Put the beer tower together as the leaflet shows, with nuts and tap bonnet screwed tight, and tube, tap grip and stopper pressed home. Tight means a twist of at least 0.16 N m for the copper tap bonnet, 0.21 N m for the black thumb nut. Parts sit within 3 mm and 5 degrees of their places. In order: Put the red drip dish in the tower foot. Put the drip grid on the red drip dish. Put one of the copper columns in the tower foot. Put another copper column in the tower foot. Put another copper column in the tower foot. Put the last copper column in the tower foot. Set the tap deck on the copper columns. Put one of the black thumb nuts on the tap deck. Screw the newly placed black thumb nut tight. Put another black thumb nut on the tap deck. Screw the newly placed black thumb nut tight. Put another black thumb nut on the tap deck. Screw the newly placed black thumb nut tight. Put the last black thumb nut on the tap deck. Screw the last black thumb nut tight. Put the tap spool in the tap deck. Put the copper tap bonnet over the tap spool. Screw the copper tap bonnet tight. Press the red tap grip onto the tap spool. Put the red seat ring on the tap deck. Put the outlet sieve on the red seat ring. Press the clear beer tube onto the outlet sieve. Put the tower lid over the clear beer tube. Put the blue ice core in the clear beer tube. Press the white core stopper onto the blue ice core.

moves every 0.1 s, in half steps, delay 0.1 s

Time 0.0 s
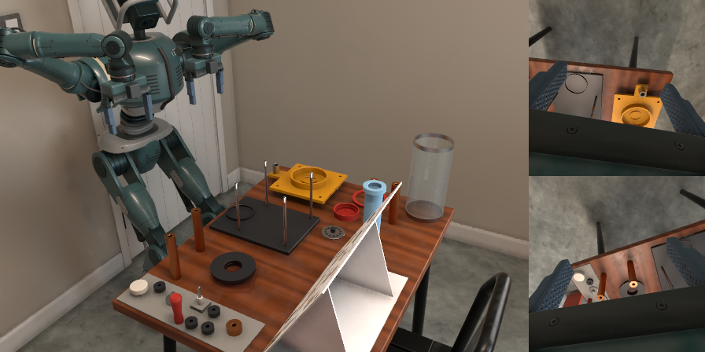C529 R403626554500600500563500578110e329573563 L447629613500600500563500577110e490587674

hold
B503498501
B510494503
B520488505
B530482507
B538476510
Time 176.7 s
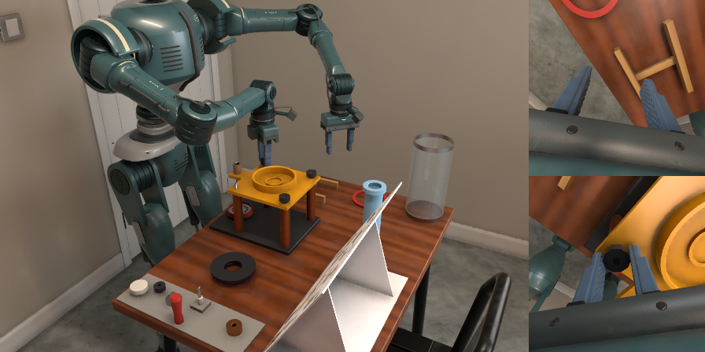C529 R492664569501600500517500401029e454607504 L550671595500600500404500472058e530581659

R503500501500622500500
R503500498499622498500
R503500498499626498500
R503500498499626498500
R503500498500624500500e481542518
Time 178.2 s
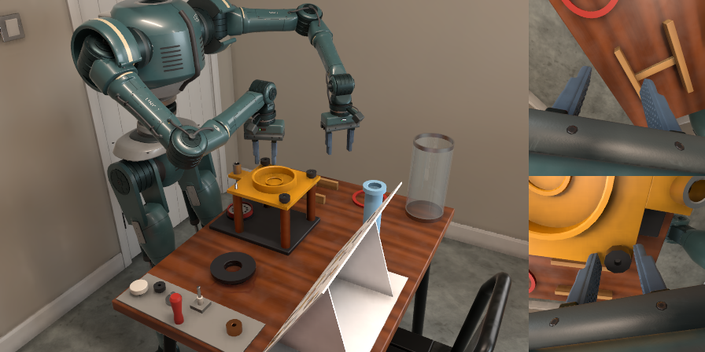C529 R492664569502600500401502516039e446623511 L550671595500600500404500472058e530581659

R500500500500472500500
R500500500500424500500
R500500500500390500500
R500500500499380498500
R500500500499376498500
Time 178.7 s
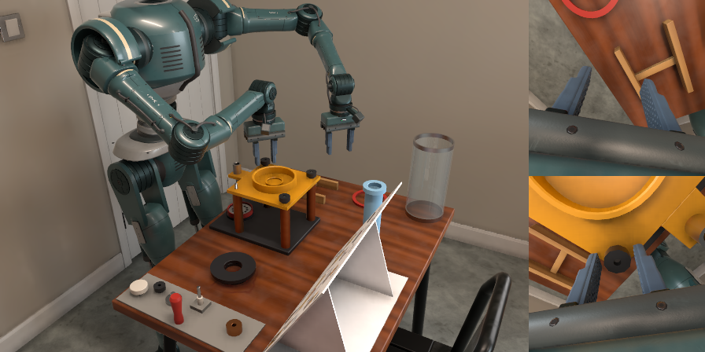C529 R492664569502600500408502460039e449619508 L550671595500600500404500472058e530581659

R500500500500376500500
R500500500498376501500
R500500500500376500500
R501498502500378500500
R500498500500376500500
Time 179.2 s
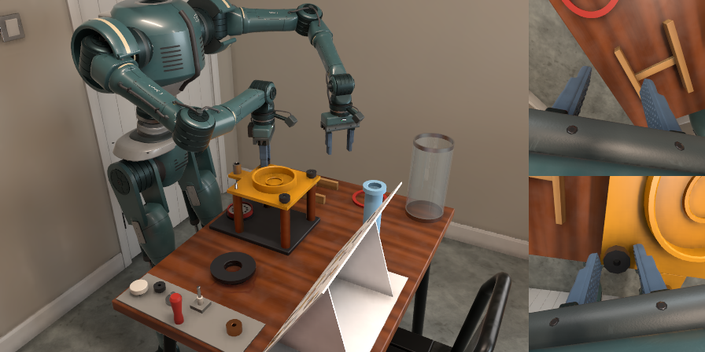C529 R492664569502600500507500400039e453607504 L550671595500600500404500472058e530581659

R500500500500376500500
R500500500500378500500
R500500500500376500500
R500500500498374501500
R500500500498376501500
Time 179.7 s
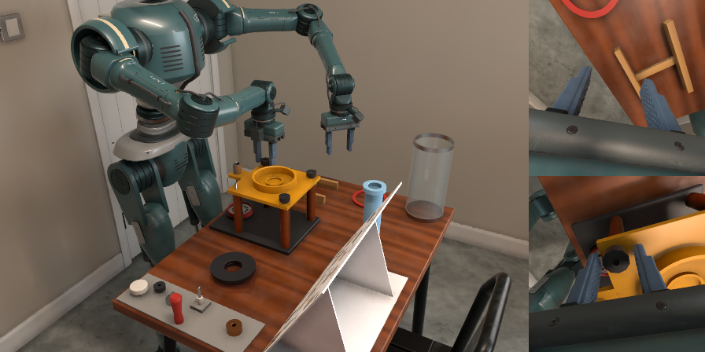C529 R492665569501600500593499463039e457599504 L550671595500600500404500472058e530581659

R501500502500376500500
R500500500500378500500
R500498500500376500500
R500498500500376500500
R500500500498376501500
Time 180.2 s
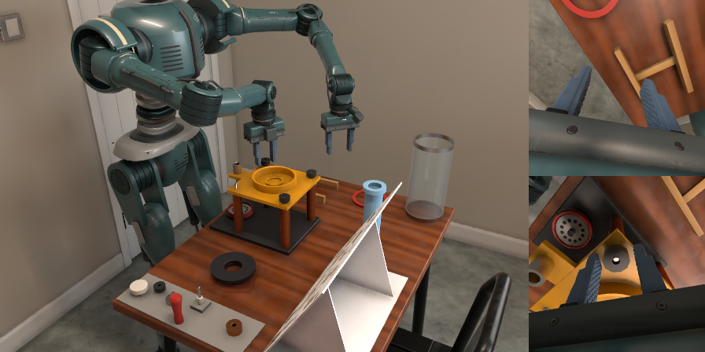C529 R492664569501600500574499568039e459593504 L550671595500600500404500472058e530581659

R500500500498376501500
R500500500500376500500
R500500500500376500500
R500500500498378501500
R500500500498404501486
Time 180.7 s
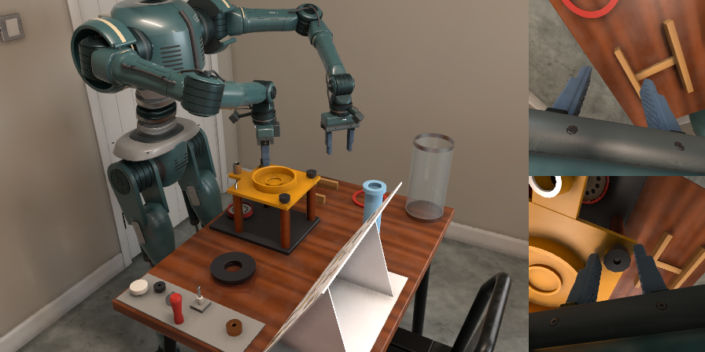C529 R492665569501600500471501596039e460588505 L550671595500600500404500472058e530581659

R500500500500450500500
hold
hold
hold
hold
R502500499500528500495
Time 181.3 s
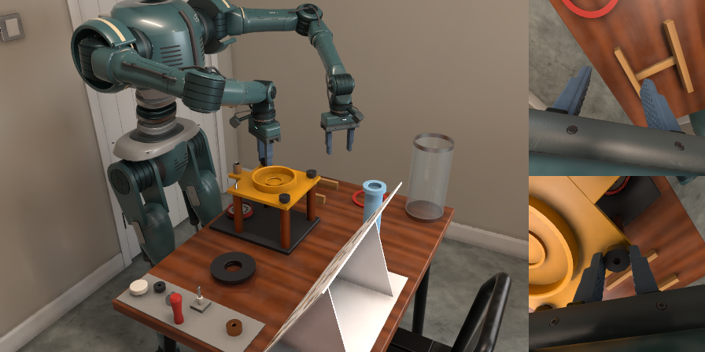C529 R492665569501600500451501587029e461587505 L550671595500600500404500472058e530581659

R502500499500576500500
R502500499500610500500
R500500500502622499500
R500500500502622499500
R500500500502622499500
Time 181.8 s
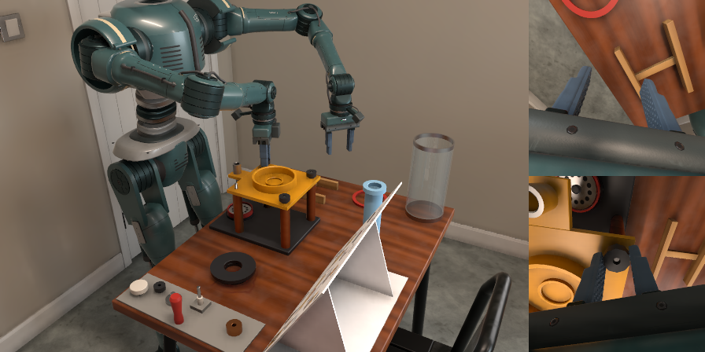C529 R492665569501600499528500596029e460590505 L550671595500600500404500472058e530581659

R500500500502624499500
R500500500502624499500e491528496
R500500500502624499500
R501500502502624499500
R501500502502622499500
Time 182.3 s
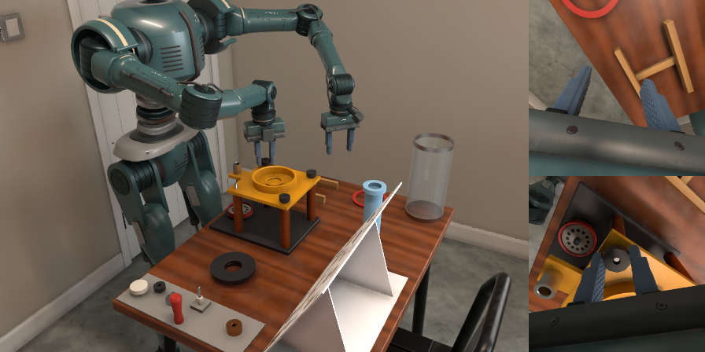C529 R492665569501600499600499506029e458597504 L550671595500600500404500472058e530581659

R501500502502624499500
R503500501502624499500
R503500501501624497500
R503500501499624498500
R503500501500624500500
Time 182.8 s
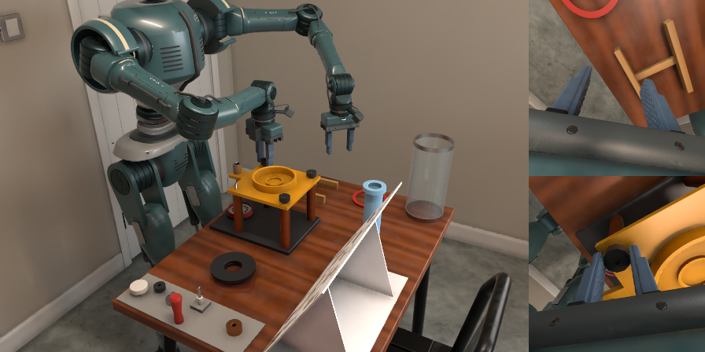C529 R492665569501600500549500413029e455604504 L550671595500600500404500472058e530581659

R503500501499624498500
R502500499499622498500
R502500499499622498500e484538507
R502500499499624498500
R502500499499626498500
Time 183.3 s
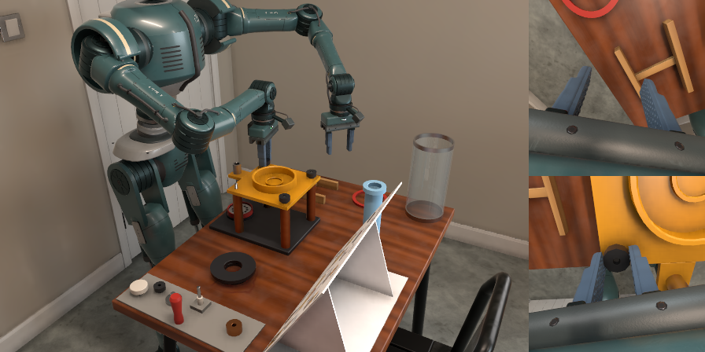C529 R492664570501600500443501418029e451613506 L550671595500600500404500472058e530581659

R502502499500624500500
R502502499500622500500
R502502499500622500500
R501502497500596500500
R501502497500550500500
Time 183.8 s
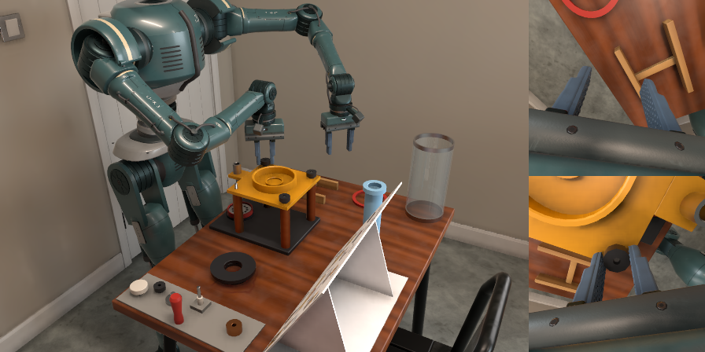C529 R492664570501600500400501509029e447622510 L550671595500600500404500472058e530581659

hold
hold
R501500497500500500510
hold
hold
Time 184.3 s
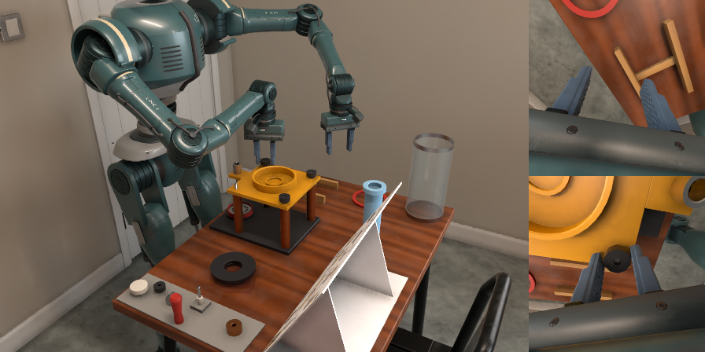C529 R492664569502600500401502516039e447623510 L550671595500600500404500472058e530581659

hold
R499500503500490500500
R499500503500448500500
R500500500500404500500
R501500497499382498500
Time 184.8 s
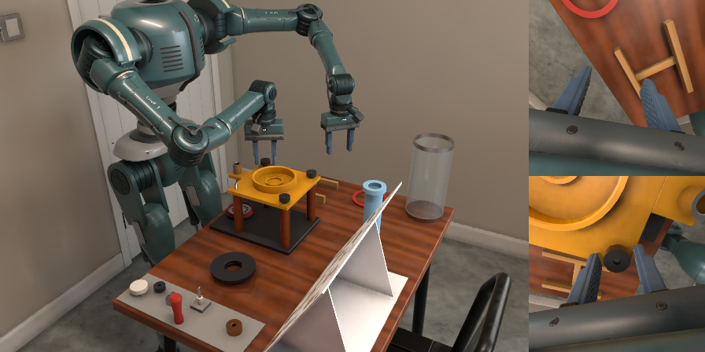C529 R492664569501600500402501480039e449619508 L550671595500600500404500472058e530581659

R500500500500378500500
R500500500500376500500
R500500500500376500500
R500500500500378500500
R500500500500376500500
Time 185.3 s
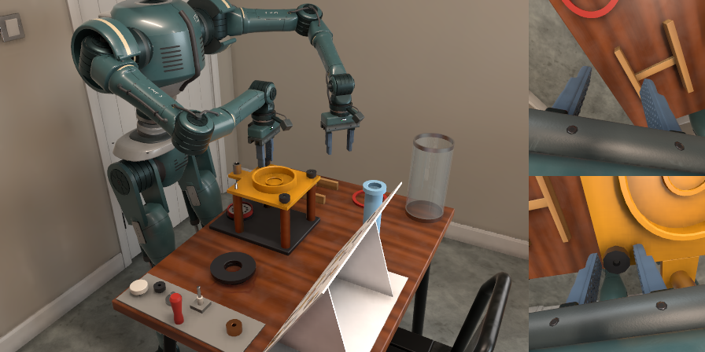C529 R492665569502600500474500403039e453610505 L550671595500600500404500472058e530581659

R500500500500376500500
R500500500500376500500
R501500502500376500500
R501500502500378500500
R500500500500378500500
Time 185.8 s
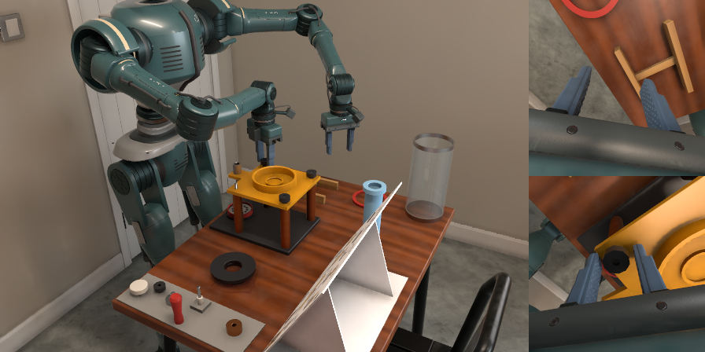C529 R492665569501600500576499435039e456601504 L550671595500600500404500472058e530581659

R500498500500378500500
R500498500500376500500
R500500500498378501500
R500500500498376501500
R500500500500376500500
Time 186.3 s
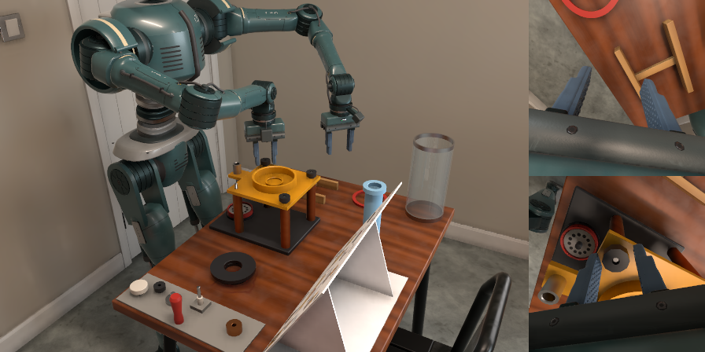C529 R492665569501600500592499540039e458595504 L550671595500600500404500472058e530581659

R500500500500376500500
R500500500500376500500
R500500500500376500500
R500500500500378500500
R500500500498378501500
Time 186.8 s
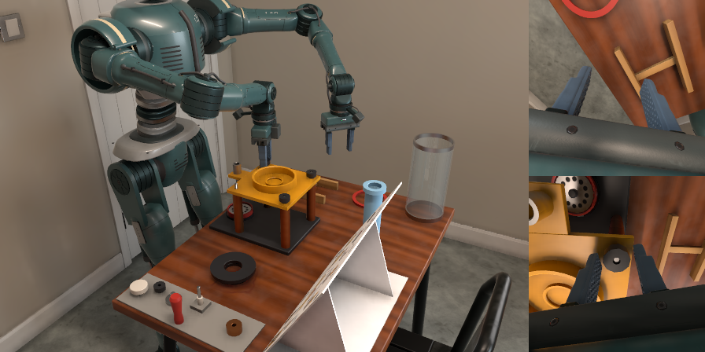C529 R492665569501600500504500600039e460589504 L550671595500600500404500472058e530581659

R500500500498386501487
R500500500500426500500
hold
R500500500500496500500
R501500497500508500500
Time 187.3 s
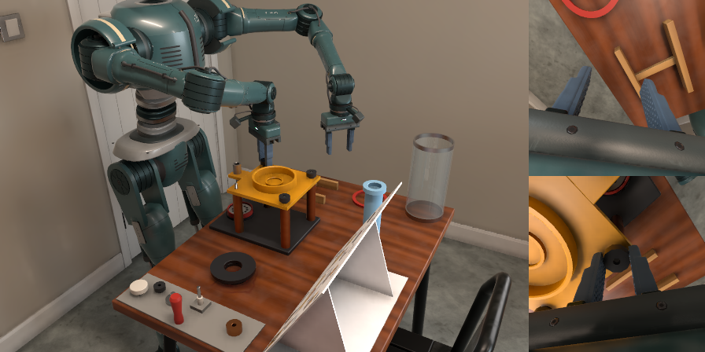C529 R492665569501600500451500587028e461587505 L550671595500600500404500472058e530581659

R499500498500550500500
R500500500500596500496
R500500500500618500500
R500500500500622500500
R500500500500624500500
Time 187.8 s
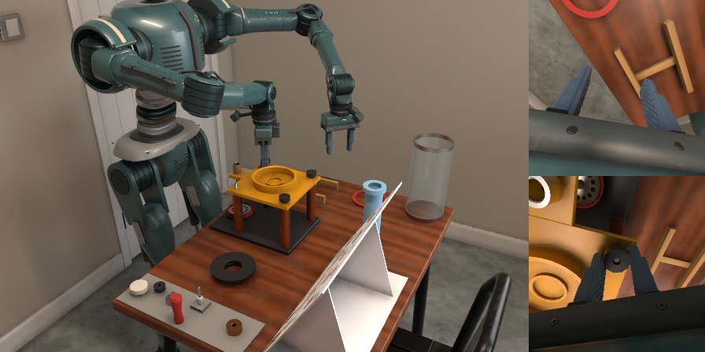C529 R492665569501600500527500596028e460590504 L550671595500600500404500472058e530581659

R500500500500624500500
R500500500500624500500
R500500500502626499500
R500500500502622499500
R500500500500622500500e490530499
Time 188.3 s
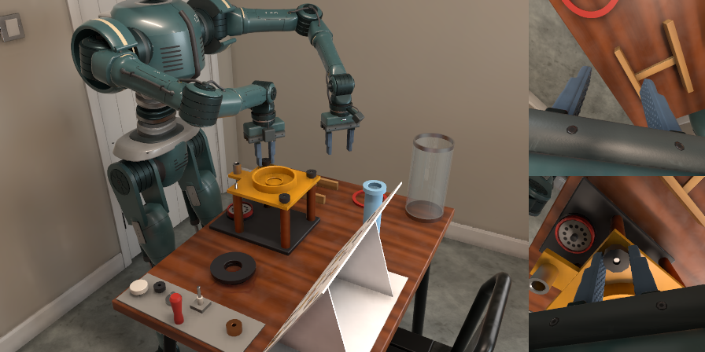C529 R492665569501600500599499517027e458596504 L550671595500600500404500472058e530581659

R501500502500622500500
R501500502500624500500
R503500501500624500500
R503500501502624499500
R503500501502624499500
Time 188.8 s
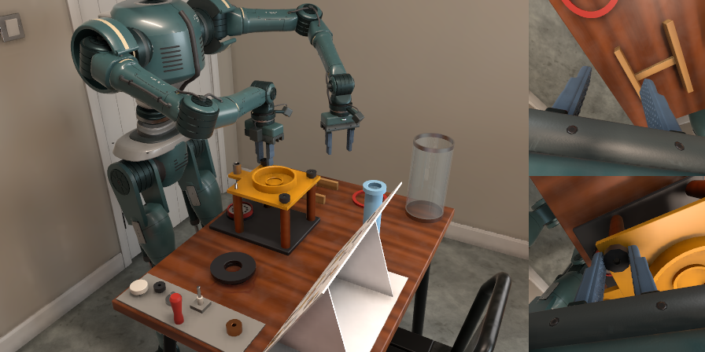C529 R492665569501600500559499419027e455603504 L550671595500600500404500472058e530581659

R503500501500624500500
R502500499500624500500
R502500499500626500500
R502500499500624500500
R502500499500624500500
